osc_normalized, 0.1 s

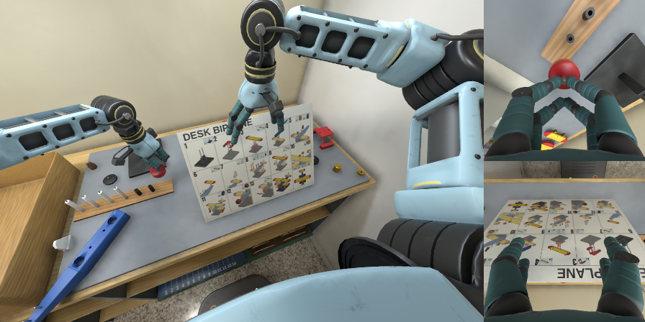R 438 -184 283, 0 0 -100, 0 100 0, 112, tips 19 -66 131, 19 66 131, -19 66 131, -19 -66 131. L 570 108 118, 7 -11 -99, 78 62 -1, 4, tips 19 9 130, 19 -11 130, -19 -5 130, -19 5 130. Base. Head -21 50. Camera 126 -27 574, 59 -23 -77, -35 -94 0

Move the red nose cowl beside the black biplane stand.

[0.001, -0.002, -0.001, 0.000, 0.000, 0.000, -1.00, 0.000, 0.000, 0.000, 0.000, 0.000, 0.000, 0.000, 0.000, 0.000, 0.000, 0.000, 0.000, 0.060, -0.036, -0.079, -0.004, 0.001, 0.039, 1.00, 0.000, 0.000, 0.000, 0.000, 0.000, 0.000, 0.000, 0.000, 0.000, 0.000, 0.000, 0.000, 0.000, 0.000, 0.000, 0.000, 0.000]
